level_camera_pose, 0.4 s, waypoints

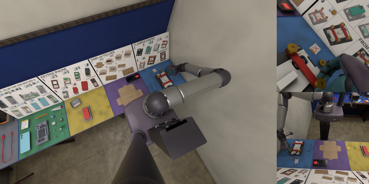R 322 875 568, -2 100 3, -71 -4 71, 18, tips 16 31 124, 23 63 125, 6 64 125, -10 40 61, -21 40 55. Base. Camera 934, 0 93 36, 100 0 0
R580719392498600503429496571018t500500500i500500500m500500500r500500500l500500500 B500500500

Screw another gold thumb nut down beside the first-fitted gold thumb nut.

R581719392500600504499496600003t499510497i500497499m500495498r500501497l500501497
